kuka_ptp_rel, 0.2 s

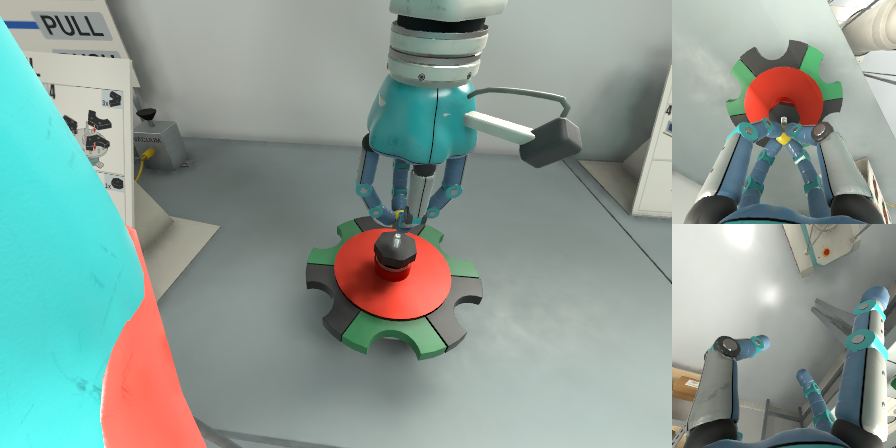R joints 43 94 -69 134 -106 65 -144, 281 -391 144, 1 0 -100, 94 33 0, 46, tips 0 -29 123, 93 0 111, 0 29 123, -96 0 109. L joints 88 55 -104 129 -102 62 -39, 323 192 154, 0 0 -100, -66 -75 0, 9, tips 0 11 122, 11 0 121, 0 -12 122, -12 0 122. Torso joints 588. Base. Head 50 42. Camera 130 64 340, 48 57 -66, 76 -64 0

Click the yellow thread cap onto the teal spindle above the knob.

R: GRIP(45.2)
L: PTP_REL {A1 -1.43, A2 -0.79, A3 -0.56, A4 -0.85, A5 -1.76, A6 -0.51, A7 0.35}
L: GRIP(0.0)
